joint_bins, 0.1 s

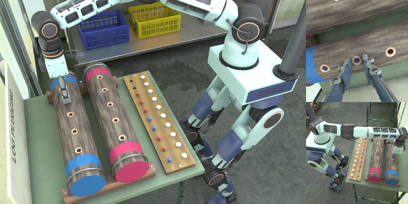R joints -150 -67 -122 55 -53 80 15, 684 -79 157, 1 0 -100, 0 100 0, 26. Torso joints 358. Base. Camera 646 746 887, -24 -66 -71, -94 34 0

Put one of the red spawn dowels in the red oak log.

130 131 129 132 129 129 129 62 128 128 128 128
